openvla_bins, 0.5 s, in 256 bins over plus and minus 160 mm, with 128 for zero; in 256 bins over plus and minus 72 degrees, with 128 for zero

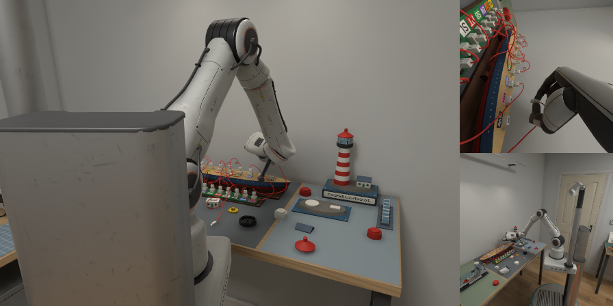R 147 20 1315, 37 31 87, -72 -49 49, 0, tips 24 53 153, 26 79 156, 9 64 88, -14 61 79, -31 60 72. Base. Camera 534, -2 -96 -29

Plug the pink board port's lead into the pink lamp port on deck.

125 151 139 131 115 102 1 128 128 128 128 128 128 128 128 128 128 128 128 128 128 128 128 128 128
